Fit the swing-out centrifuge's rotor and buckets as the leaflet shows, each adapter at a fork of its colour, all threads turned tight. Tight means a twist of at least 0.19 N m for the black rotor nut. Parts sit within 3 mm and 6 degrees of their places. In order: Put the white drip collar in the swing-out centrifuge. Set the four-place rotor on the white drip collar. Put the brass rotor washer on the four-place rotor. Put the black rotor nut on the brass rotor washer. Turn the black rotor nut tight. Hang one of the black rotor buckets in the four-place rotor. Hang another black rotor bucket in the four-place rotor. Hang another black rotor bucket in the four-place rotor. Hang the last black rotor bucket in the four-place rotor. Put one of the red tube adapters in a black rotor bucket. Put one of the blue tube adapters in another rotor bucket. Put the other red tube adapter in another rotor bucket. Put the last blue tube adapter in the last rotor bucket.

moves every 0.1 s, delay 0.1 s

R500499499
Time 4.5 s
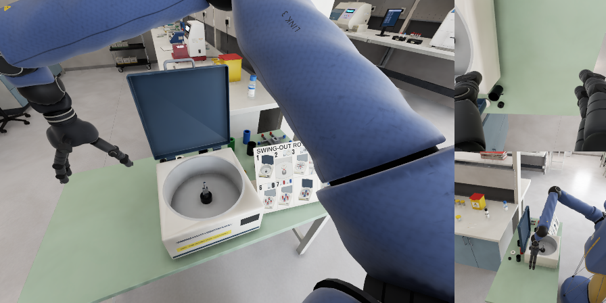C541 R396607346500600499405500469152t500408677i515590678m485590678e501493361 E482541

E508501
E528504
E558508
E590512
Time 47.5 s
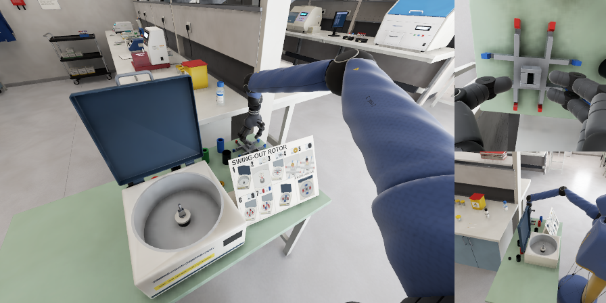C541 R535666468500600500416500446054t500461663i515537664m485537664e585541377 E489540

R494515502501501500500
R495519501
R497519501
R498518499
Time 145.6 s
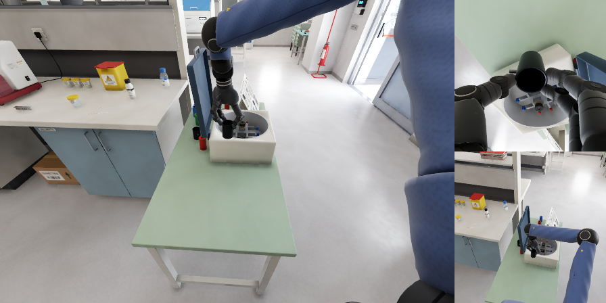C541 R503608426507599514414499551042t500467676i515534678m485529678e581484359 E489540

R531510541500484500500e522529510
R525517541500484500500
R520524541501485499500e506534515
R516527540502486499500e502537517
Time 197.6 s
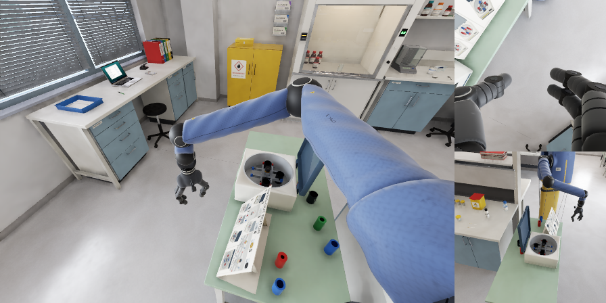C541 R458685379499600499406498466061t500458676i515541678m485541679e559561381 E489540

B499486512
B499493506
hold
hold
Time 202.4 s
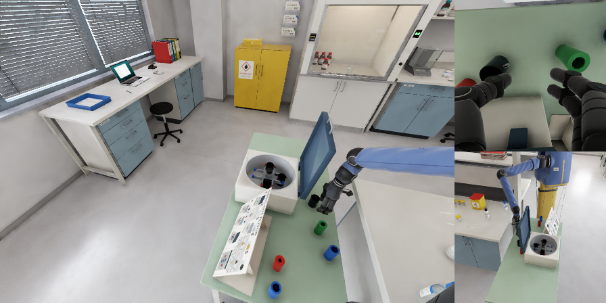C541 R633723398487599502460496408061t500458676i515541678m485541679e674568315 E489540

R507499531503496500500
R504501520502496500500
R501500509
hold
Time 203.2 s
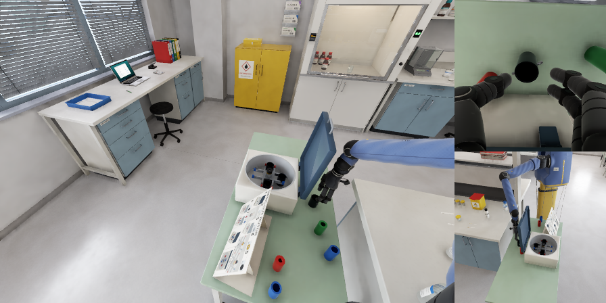C541 R637723413486599504467499406061t500458676i515541678m485541679e669570324 E489540

R499498499
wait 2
R498506502
R496514506
R496519505e486512516
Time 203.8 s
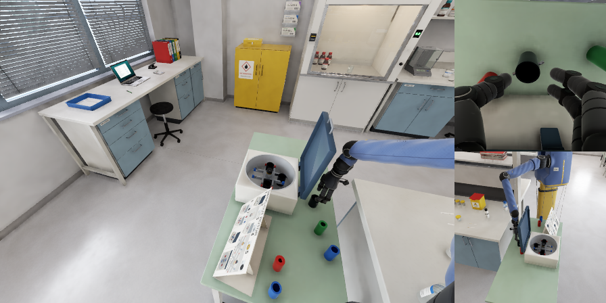C540 R636725414486599504467499406061t500458676i515541678m485541679e668571325 E489540

R496520504e487512513
R497518501e489512510
R497514499
R498506499
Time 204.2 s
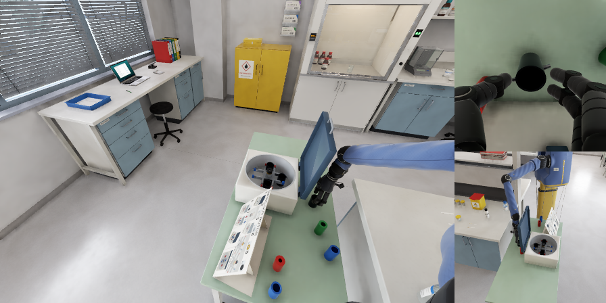C541 R635735415486599503467499406061t500458676i515541678m485541679e663576329 E489540

hold
hold
Rt500504500i500496500m500495500
Rt500505500i500495500m500494500
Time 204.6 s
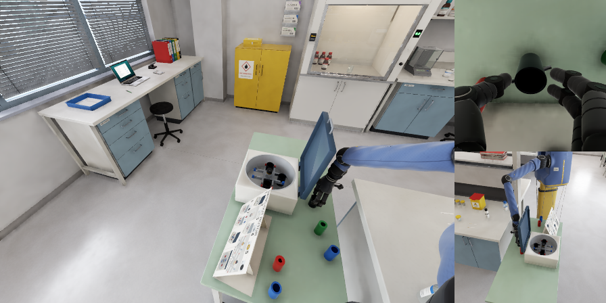C541 R635736416486599504467499406061t500458676i515541678m485541679e662577330 E489540

Ri500495500
Rt500505500i500495500m500494500
Rt500505500i500495500m500494500
Rt500505500i500499500m500494500
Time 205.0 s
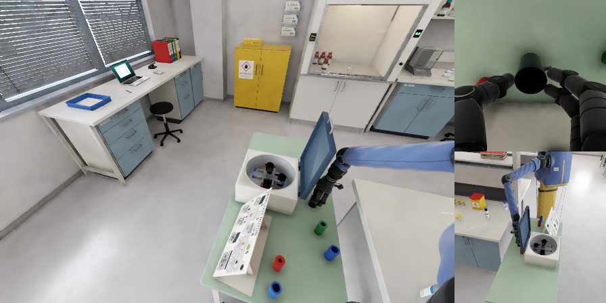C541 R635736415486599504467499406049t500464677i515537678m485534679e662577330 E489540

Rt500499500m500494500
Rt500501499i500498499m500498499
Rt500507498i500494498m500495498
Rt500514497i500490498m500492497
Rt500517496i500487497m500489497
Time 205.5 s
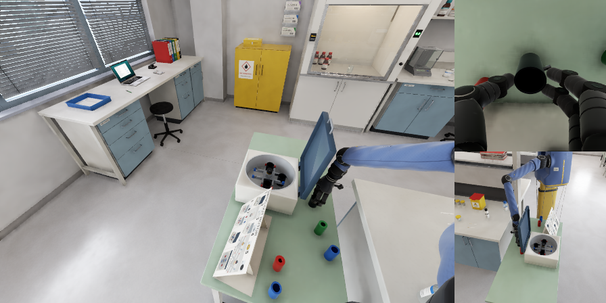C541 R635736416486599504467499406046t500464676i515536678m485530678e662577330 E489540

R500494499
R500490499i500490498m500487497
R501486498
R501483498
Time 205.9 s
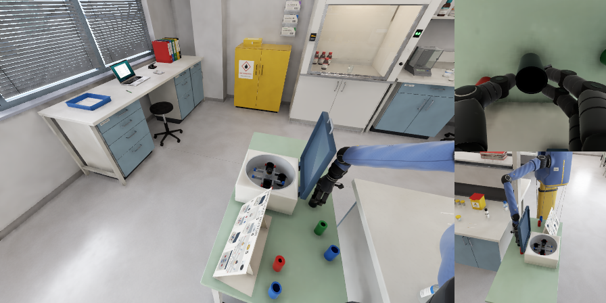C541 R635734415486599504467499406042t500467676i515533678m485530678e663576329 E489540

R501482499
R501483499
R501490498
R500495499
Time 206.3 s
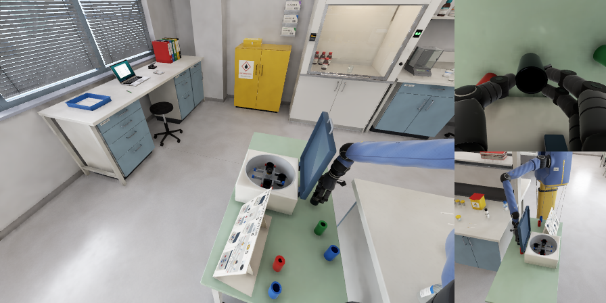C541 R636728415486599504467499406042t500467676i515533678m485530678e666573327 E489540

hold
hold
R500489497
R502480494500499500500
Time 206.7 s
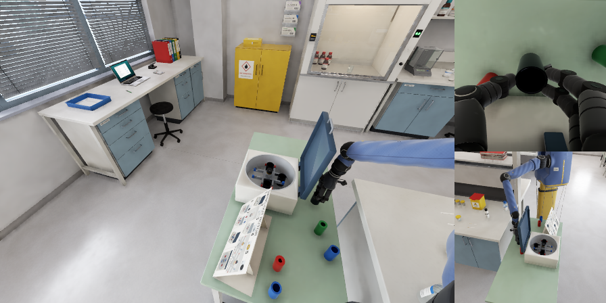C541 R636727415486599504467499406042t500467676i515533678m485530678e666572327 E489540

R503476485500494499500
R503478475499490499500
R501478465497486499500
R500478458497484498500e513487483
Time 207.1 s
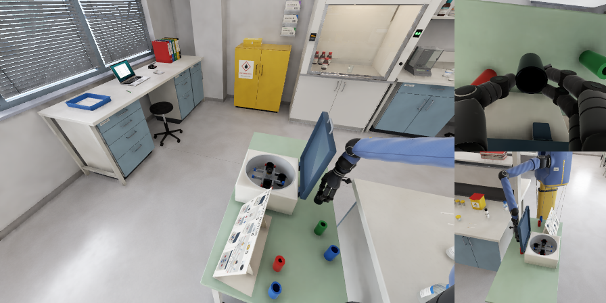C541 R637719409487599503475499403042t500467676i515533678m485530678e671568320 E489540

R495478454497483497500
R489478451496484497500
R483478451495486497500
R478479453495489497500
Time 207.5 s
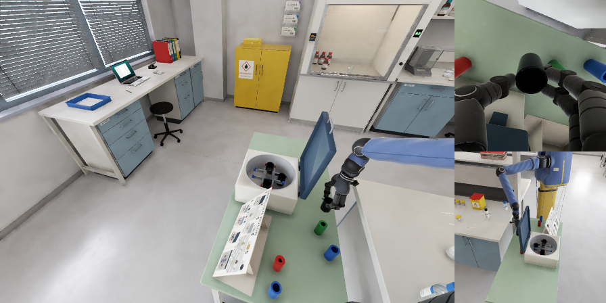C541 R636710390491600497499496400042t500467676i515533678m485530678e678562309 E489540

R472480456496492496500
R467481459497495496500e502496497
R463480463497498495500e499496502
R459480466498501495500e496496509
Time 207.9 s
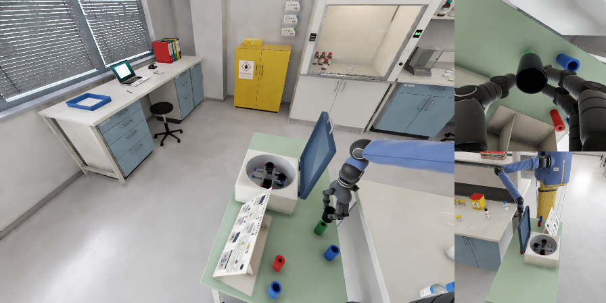C540 R625702371498600492511492401042t500467676i515533678m485530678e682560303 E489540

R456481469498503495500
R454479473499504494500
R452479478500504494500
R451478483500505494500e478493539
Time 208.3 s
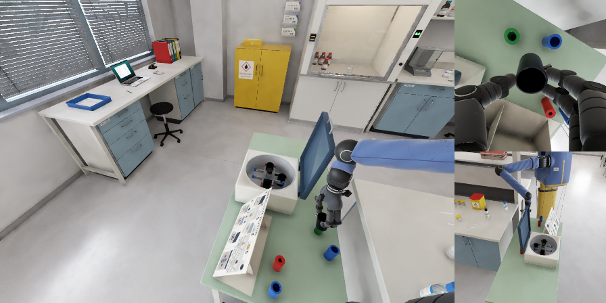C540 R607693358506599491507490401042t500467676i515533678m485530678e679559309 E489540

R450477488500507494500
R449476494501507495500e466489547
R450476502502507495500
R452474511503507496500
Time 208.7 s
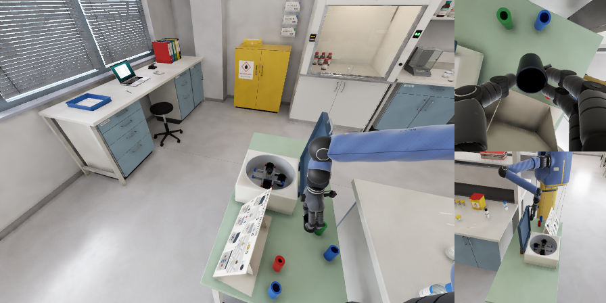C540 R587685353513599492497492400042t500467676i515533678m485530678e667555327 E489540

R456474520502506497500e462484540
R461475528502505498500e459469537
R467476535503505499500e461457530
R471476539503504500500e469464521
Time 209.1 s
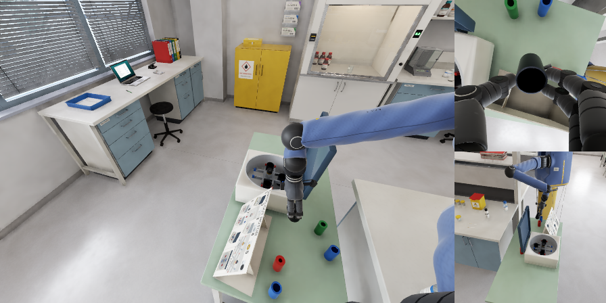C541 R568674361517598495487497401042t500467676i515533678m485530678e649546346 E489540

R476478542502503501500e478481514
R479480545503503501500e481489512
R482483547503503502500e483491510
R483485548503504502500
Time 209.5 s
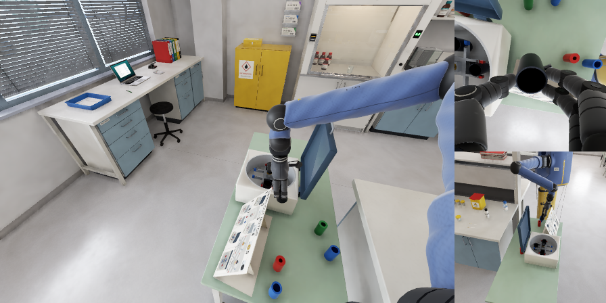C541 R558665380517599497482501402042t500467676i515533678m485530678e636534354 E489540

R485487549503504502500
R487490550504505502500
R488495550504506503500e485503510
R490500550504508503500e485504510
